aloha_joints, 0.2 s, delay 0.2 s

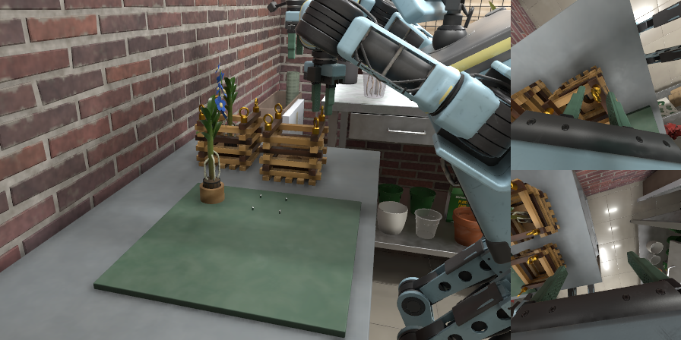R joints 158 41 -104 80 -64 106 -141, 534 -284 287, 0 0 -100, 0 -100 0, 110. L joints 150 2 -98 92 -61 83 136, 412 -68 166, 0 0 -100, -77 64 0, 39. Torso joints 357. Base. Camera 253 1066 433, 27 -89 -36, -96 -29 0
[2.615, 0.039, -1.710, 1.614, -1.061, 1.452, 2.381, 0.36, 2.762, 0.716, -1.812, 1.401, -1.118, 1.849, -2.452, 1.00, 0.357, 0.000, 0.000, 0.000]

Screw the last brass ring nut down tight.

[2.692, 0.024, -1.793, 1.615, -0.982, 1.381, 2.983, 0.00, 2.762, 0.715, -1.812, 1.400, -1.118, 1.849, -2.453, 1.00, 0.357, 0.000, 0.000, 0.000]
